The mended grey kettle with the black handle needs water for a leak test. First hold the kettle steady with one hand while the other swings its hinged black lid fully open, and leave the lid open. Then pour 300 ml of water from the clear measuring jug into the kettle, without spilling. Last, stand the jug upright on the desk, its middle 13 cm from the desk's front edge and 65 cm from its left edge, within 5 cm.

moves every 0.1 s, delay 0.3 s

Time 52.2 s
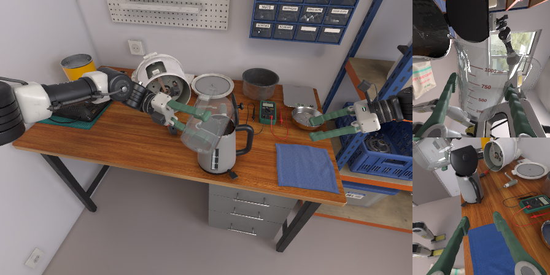C545 R585623381425561525531500595060e624546284 L499606362588515455503403474115e398561326

L498510496517500493500
L499510496517500493500
L498510496517500493500
L497510496517499493500
L493510499516498494500
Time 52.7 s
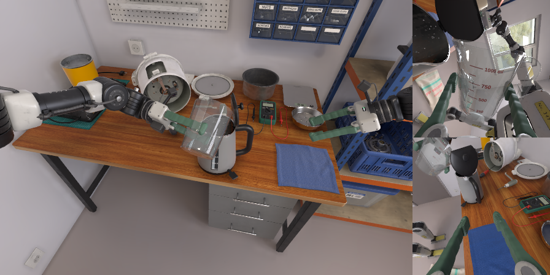C545 R585623381425561525531500595060e624546284 L499611360590516459493413451115e393563323

L488510503516496494500
L481510511516493495500
L475511519515490495500
L471511523515489496500
L471512524515488496500
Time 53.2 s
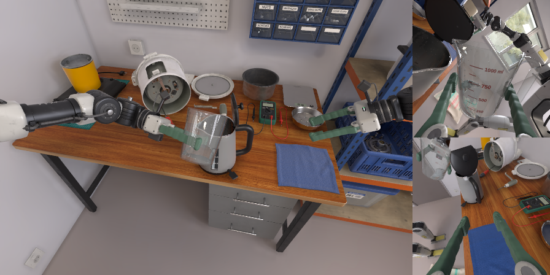C545 R585623381425561525531500595060e624546284 L497616359592517465486432428115e385566319

L471512525515487497500
L472512526514487498500
L472513527514487499500
L472514527515487499500
L473515528514486500500
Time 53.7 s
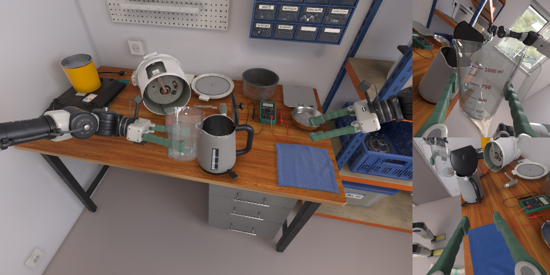C545 R585623381425561525531500595060e624546284 L481623371598517492499459409115e373570311

L474516529514486500500
L475518530513485501500
L476521532511484502500
L477523534509483502500
L477525536507482502500
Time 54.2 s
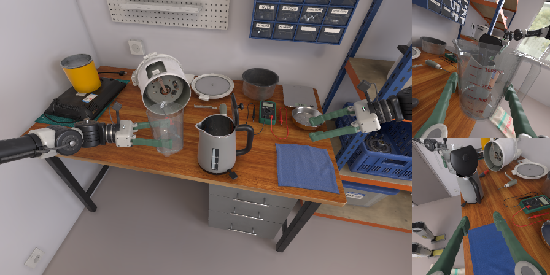C545 R585623381425561525531500595060e624546284 L467631386597514520522484404115e369577304

L478529538504481501500
L480529538501481500500
L484526533500483500500
L488520526500486500500
L494512515499492500500
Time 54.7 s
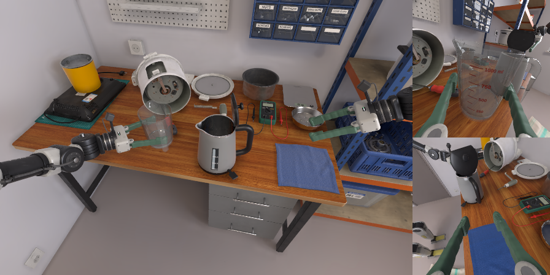C545 R585623381425561525531500595060e624546284 L454644404586512550551500414115e374588301

L499505507499496500500
hold
L501499500500500500500
hold
hold
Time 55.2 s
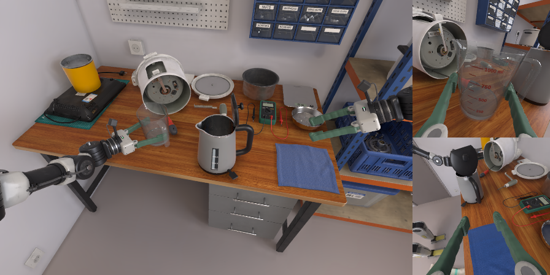C545 R585623381425561525531500595060e624546284 L448653416574512566567500426115e383596301

L500502500
L500504500
L501509499
L500513500
L501516500
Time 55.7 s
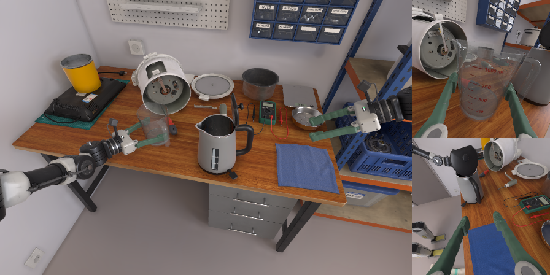C545 R585623381425561525531500595060e624546284 L448653416574512566567500426115e383596301

L500516500
L500513500
L500509500
L500505500
L500503500500500500510
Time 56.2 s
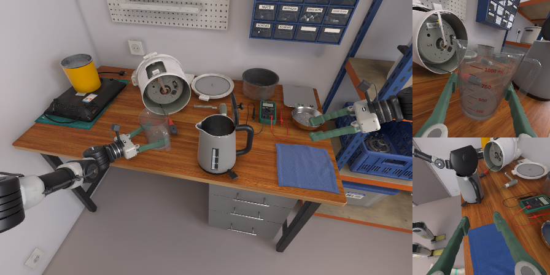C545 R585623381425561525531500595060e624546284 L448660416574512566567500426115e391601301

L500501500
hold
hold
hold
hold
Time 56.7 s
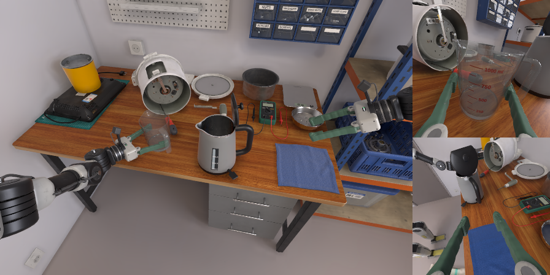C545 R585623381425561525531500595060e624546284 L448663416574512566567500426115e396602302

hold
hold
L498500498
L495499496
L489499490
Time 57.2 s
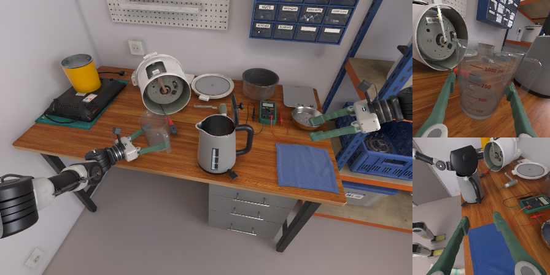C545 R585623381425561525531500595060e624546284 L448663416574512566567500426124e396602302

L483499485
L478499480
L476498479
L476497478
L477493479
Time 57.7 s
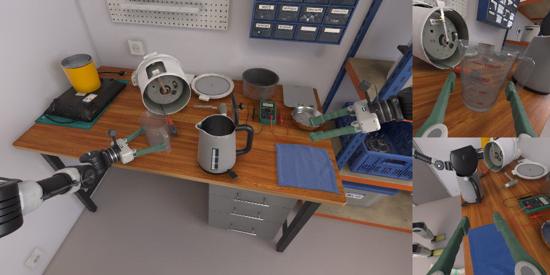C545 R585623381424561525531500595060e624546284 L444663412574512566567500426124e388602299

L478484480
L481475483
L485473487
L491477491
L495486496
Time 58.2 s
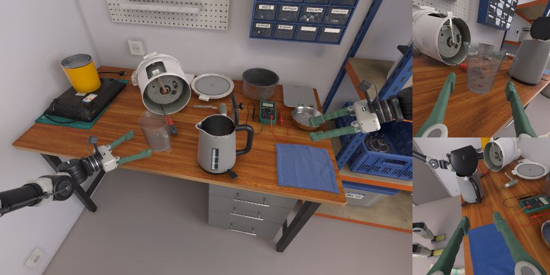C545 R585623381424561525531500595060e624546284 L431659401574512567567500426124e370596290

hold
L500499500
hold
hold
hold
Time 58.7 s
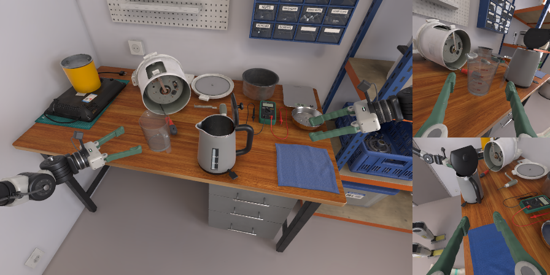C545 R585623381424561525531500595060e624546284 L427650397574512566567500426124e360588286

hold
hold
hold
hold
hold
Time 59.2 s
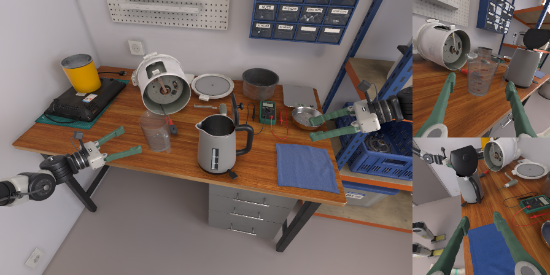C545 R585623381425561525531500595060e624546284 L427649396574512566567500426124e360588286

hold
hold
hold
hold
hold
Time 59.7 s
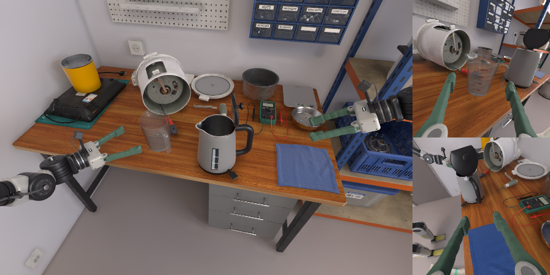C545 R585623381425561525531500595060e624546284 L427649396574512566567500426124e360589286

hold
hold
hold
hold
hold
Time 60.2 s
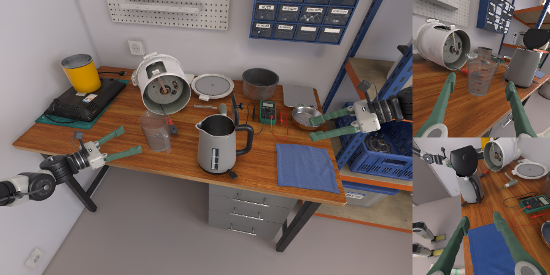C545 R585623381425561525531500595060e624546284 L427649396574512566567500426124e360589286

done
